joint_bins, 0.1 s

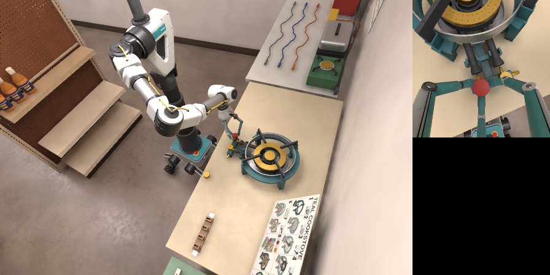R joints 78 27 -109 105 -128 74 45, 468 -51 102, 33 -9 -94, -67 -72 -17, 25, tips 0 -20 199, 18 9 198, -14 9 197. Torso joints 523. Base. Camera 887 -695 1222, -41 41 -82, 83 54 -14

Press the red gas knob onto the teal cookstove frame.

128 131 129 129 130 125 126 36 128 128 128 128 128 128 128 128 128 128 128 128 128
